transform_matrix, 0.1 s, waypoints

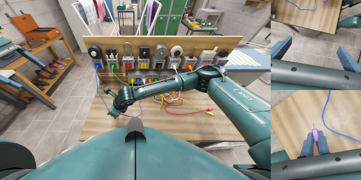R 355 127 81, 17 46 -87, 94 -34 0, 12. L 380 402 324, 0 -44 -90, -100 0 0, 110. Base. Head 0 49. Camera 108 0 543, 66 0 -75, 0 -100 0
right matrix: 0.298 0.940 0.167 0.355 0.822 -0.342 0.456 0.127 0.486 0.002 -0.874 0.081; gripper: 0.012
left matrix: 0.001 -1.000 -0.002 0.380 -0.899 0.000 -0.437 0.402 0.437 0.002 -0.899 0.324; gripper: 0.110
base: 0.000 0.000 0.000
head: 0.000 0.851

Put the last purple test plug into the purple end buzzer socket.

right matrix: 0.333 0.925 0.185 0.374 0.808 -0.381 0.449 0.059 0.486 0.001 -0.874 0.095; gripper: 0.000
left matrix: 0.002 -1.000 0.002 0.380 -0.900 -0.002 -0.437 0.403 0.437 -0.001 -0.900 0.324
base: 0.000 -0.001 0.000
head: 0.007 0.845
